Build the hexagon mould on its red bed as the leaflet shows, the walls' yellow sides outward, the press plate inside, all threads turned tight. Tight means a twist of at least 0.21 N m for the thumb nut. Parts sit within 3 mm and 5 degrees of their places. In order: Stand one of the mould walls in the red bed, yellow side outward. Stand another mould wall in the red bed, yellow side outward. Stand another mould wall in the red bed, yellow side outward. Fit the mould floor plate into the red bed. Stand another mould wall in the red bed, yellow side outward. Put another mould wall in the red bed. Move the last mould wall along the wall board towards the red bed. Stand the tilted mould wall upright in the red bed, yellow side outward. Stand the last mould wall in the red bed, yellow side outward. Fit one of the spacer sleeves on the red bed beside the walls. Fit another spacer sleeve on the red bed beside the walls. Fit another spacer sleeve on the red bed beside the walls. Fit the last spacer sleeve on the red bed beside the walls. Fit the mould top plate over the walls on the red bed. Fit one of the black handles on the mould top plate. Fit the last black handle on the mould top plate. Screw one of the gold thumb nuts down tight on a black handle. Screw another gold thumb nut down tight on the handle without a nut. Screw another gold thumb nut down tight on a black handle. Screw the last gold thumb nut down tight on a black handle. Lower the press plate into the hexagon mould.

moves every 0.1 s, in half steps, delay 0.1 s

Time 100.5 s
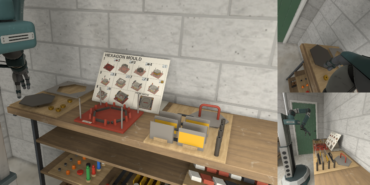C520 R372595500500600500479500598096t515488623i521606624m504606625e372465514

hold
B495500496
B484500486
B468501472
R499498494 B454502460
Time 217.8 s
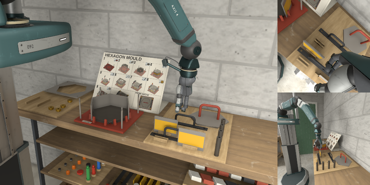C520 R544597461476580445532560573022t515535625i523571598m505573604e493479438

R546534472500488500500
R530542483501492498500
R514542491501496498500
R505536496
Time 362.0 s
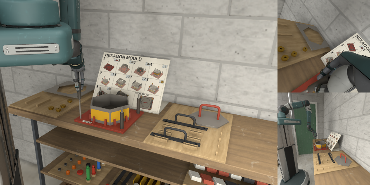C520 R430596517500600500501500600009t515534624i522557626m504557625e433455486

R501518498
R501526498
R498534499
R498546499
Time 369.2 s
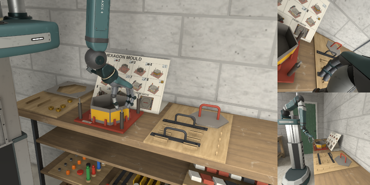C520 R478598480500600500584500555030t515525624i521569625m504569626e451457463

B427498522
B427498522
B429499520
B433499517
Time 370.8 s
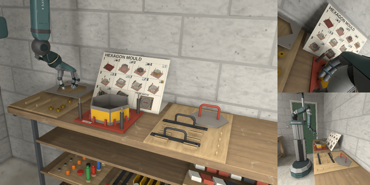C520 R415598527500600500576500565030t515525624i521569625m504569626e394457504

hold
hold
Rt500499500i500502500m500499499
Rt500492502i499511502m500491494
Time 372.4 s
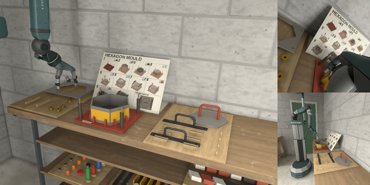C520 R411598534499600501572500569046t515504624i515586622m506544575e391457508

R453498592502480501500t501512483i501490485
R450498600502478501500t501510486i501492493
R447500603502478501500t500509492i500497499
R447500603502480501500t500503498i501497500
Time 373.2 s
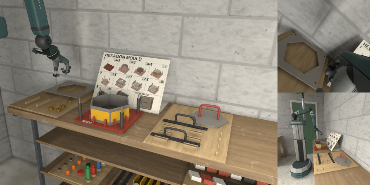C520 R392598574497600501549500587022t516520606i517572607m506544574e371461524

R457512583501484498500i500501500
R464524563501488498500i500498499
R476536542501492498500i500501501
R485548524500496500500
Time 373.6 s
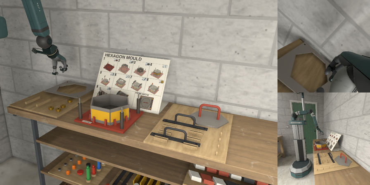C520 R385603588498600501540500591022t516521606i517571607m506544574e366468529

R493552512500498500500
R496554505
R499554502
R498554499t501500501
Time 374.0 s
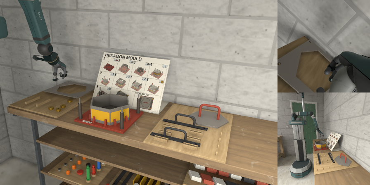C520 R384614589498600500540501592022t516521606i517573608m506544574e365479531

R500554497
R501550498
R500542500
R500528500
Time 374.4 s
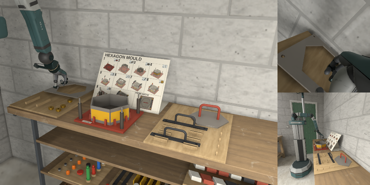C520 R384624589498600500540501592022t517521607i517573608m506544574e366489532

hold
hold
R500500500
hold
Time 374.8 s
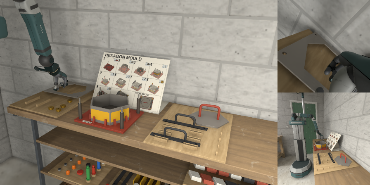C520 R384626589498600501540500592022t517521607i517573608m506544574e366491532

R500508500
R501522498
R500532497
R500534497
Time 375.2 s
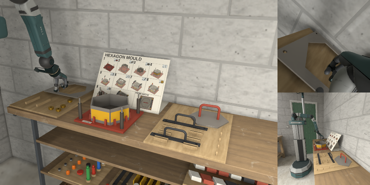C520 R384629589498600500540501592022t517521607i517573608m506544574e366495532

R498530499
R500526500
R500524497
R500520500
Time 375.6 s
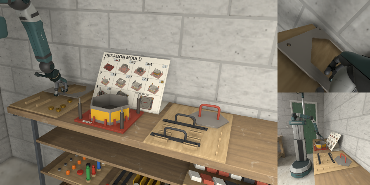C520 R384635589498600500540501592022t517521607i517573608m506544574e366500531

R500518497
R500508500
Rm500500502
R498506499500500500500
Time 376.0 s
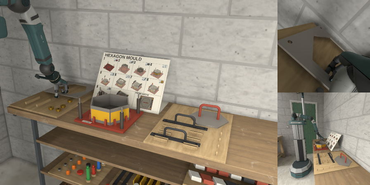C520 R384637589498600501540500592022t517521607i517573608m506543573e365502531

hold
Rm501501503
Rt500505500i500495500m500501502
hold
Ri500495500
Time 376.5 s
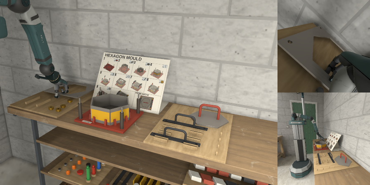C520 R384637589499600501539499592019t517523607i517570608m506543573e365502531

Rt500502500i501495500
Rt500502500i501495500
Ri501495500
Rt500503500i500495500
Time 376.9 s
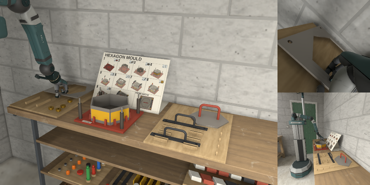C520 R384637589499600501539499592012t517527607i518564608m506543573e365502531

Rt500499500i500495500
Rt500498499i500494499
Ri501494499
Ri501494499
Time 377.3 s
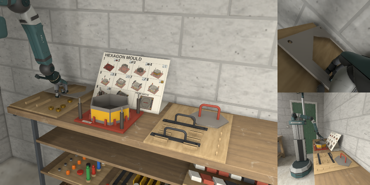C520 R384637589499600501539499592010t517526607i518559608m506543572e365502531

Ri501494499
Ri501494499
Rt501504499i501496497m500500502
Rt501513496i502489492m500500499
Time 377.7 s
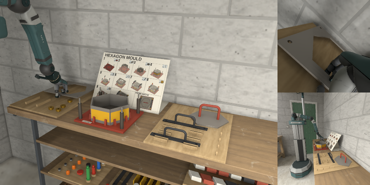C520 R384637589499600501539499592008t517525606i519554609m506543572e366502531

Rt502521492i504483487m500500497
R497498498t502521490i504482486
R497482498t502521488i503483488m500500497
R496466499t502520488i503487490m500501498
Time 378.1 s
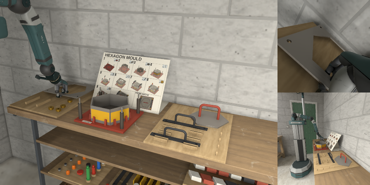C520 R385637589499600501539499592000t518535606i520546604m506544567e366502531

R496458499t502520488
R496448502495500504500t502519488i503486488m500500497
R499438504492500504500t502519488i504483486
R501428506489500504500
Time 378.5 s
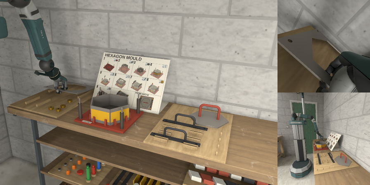C520 R385629589498600499539502592000t518538605i520547606m506545564e366492532

R502420504488500506500t503519487i504482485
R500418503488500506500t503519487m500500499
R500420503489500504500
R500446500493500502500t503519487
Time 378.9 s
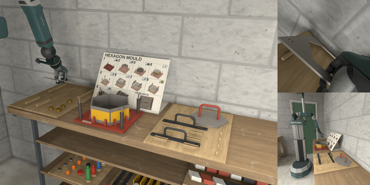C520 R385614590494599491539511591000t518539605i520547607m506545563e366477531

R498474499
hold
R498494499500500500500t503518487i504483485
Rt502514490i503487488m500501498
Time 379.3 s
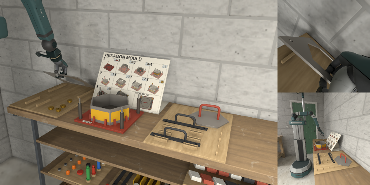C520 R385609590493599488539514591000t518539606i520547607m506545562e365475531

Rt502509493i503490492
R500498497500500500500t501505496i502494495m500501497
Rt500500498i501499498
Rt500497500i501501500m501500500
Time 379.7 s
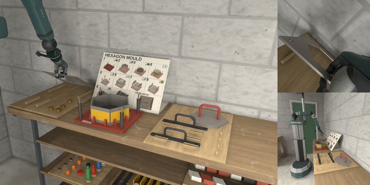C520 R385610590493599487539515591000t518538605i520548606m506546560e366475531

Ri501501500m500498504
Ri500499499m500498506
R497490500t501506497i501492494m500498506
R498458503499500502500t502515492i503484487
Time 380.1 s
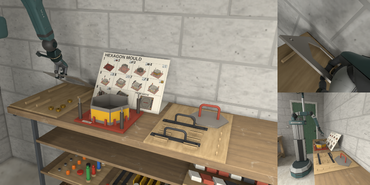C520 R385610590493599487539515591000t518536605i520552609m506545563e366475531

R497422508493498502500t503519488i506479482m500500502
R499412512492494501500t502515491i505481484m500501500
R502428514490490500500t501511493i503489489m500501499
R506446522487484498500t501507495i502495494m500501499
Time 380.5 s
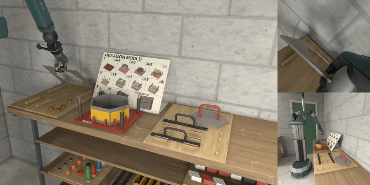C520 R385598591492598480536521591000t518539605i520548607m507546560e364465529

R510454530485476496500t500501498i501499497m500501498
R510460533485470494500t500497500i501502499
R510466533486468495500t500496501i501503500m500499502
R511474531486468495500i500501499m500498505
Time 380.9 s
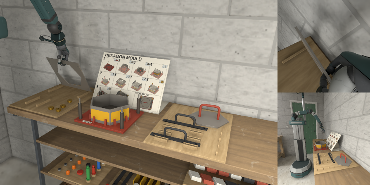C520 R388590596499595468520531593000t518538604i520552609m507547559e364467529

R513480532486468495500t500505498i501492494m500498507
R512486534489466494500t502514492i503483487
R511486536489466494500t503519488i503479481m500499502
R510486530491466496500t502514492i501484486m500500498
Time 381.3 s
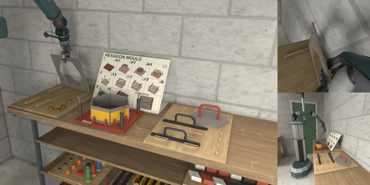C520 R391587602511591460500540592000t518541603i521551608m507545565e364475531

R511486528491468496500t503515491i505480483
R508480526492474497500m500500498
R506478522494480498500t503516489
R503472512498488499500i505481484
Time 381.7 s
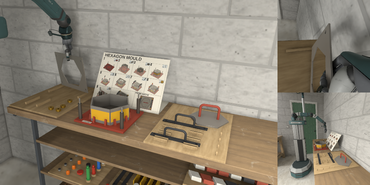C520 R394585608522587456482547586000t518540604i520549607m506545563e364485532

R500466503501494498500
R498456499t503517489
R495454494
R489452482i505481483
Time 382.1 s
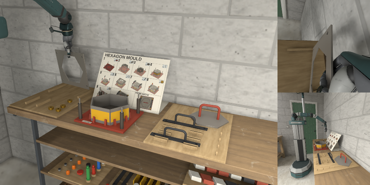C520 R395579609524587457478548585000t518540604i520549607m506545563e364480532

R483448470
R480444457
R477444450503498500500
R476444449
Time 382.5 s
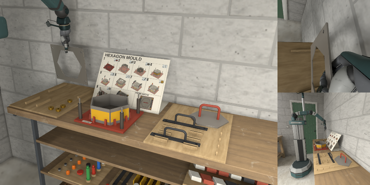C520 R392570602524587457478548585000t517541605i520549608m506545563e362462528

R475446451
R477448455
R480452457
R483460467
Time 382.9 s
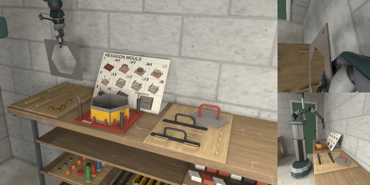C520 R387561592525587458478547585000t517540605i520548608m506546563e360447522

R487468475
R492480487
hold
hold
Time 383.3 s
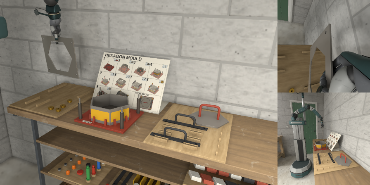C520 R385557588525587458478547585000t517540605i520548608m506545563e359443520

R497492500
hold
hold
R496490499
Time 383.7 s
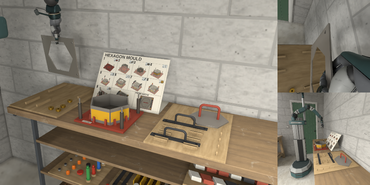C520 R385557588525587458478548585000t517540605i520548608m506545563e359443520

R496490499
R496490499
hold
hold
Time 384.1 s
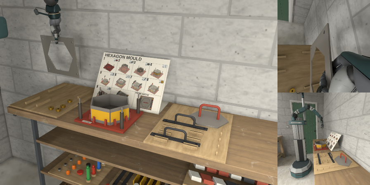C520 R385557587525587458478548585000t517540605i520548608m506545563e358443520

hold
B504500501
B513500503
B525500505
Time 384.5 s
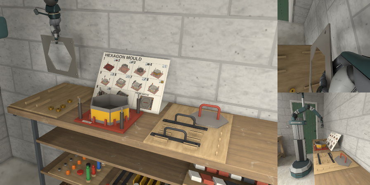C520 R385557587525587458477548585000t517540605i520548608m506545563e360443519

B536500507
B547500509
B555500511
B562501513
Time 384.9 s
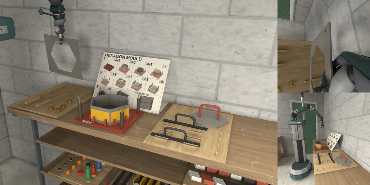C520 R397556582526587458476548584000t517540605i520548608m506545563e374443512

B567501514
B571501514
B571501514
B570501515
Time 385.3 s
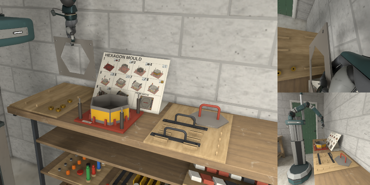C520 R417556572527587459472548583000t517540605i520548608m506546563e397443502

B567501514
B562501513
B556501512
B547500509
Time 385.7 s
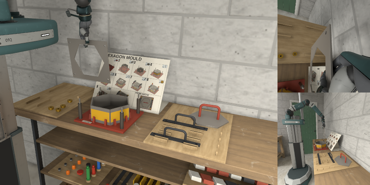C520 R436557564529587460469548582000t517540605i520548608m506546563e419443493

B537500507
B526500506
B515500504
hold
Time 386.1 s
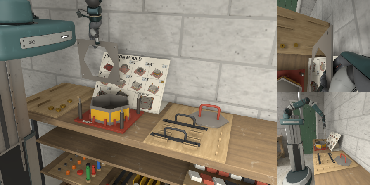C520 R447557560529587461467548582000t517540605i520548608m506545563e429443489

hold
hold
R509492494 B500500500
R524494488502502501500
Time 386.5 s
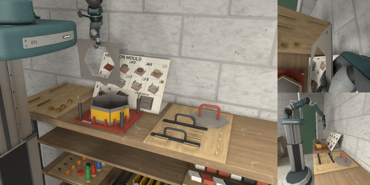C520 R447557560530587461467548581000t517540605i520548608m506545563e429443489

R536494482502506501500
R543494480503506500500
R555494477501506498500
R565494474501508498500
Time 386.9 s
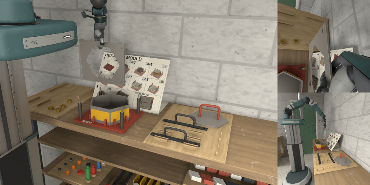C520 R455557556529587460470548583000t517540605i520548608m506546563e434442487

R569496472500510500500
R566496472500508500500
R557496475501506498500
R546494479501506498500
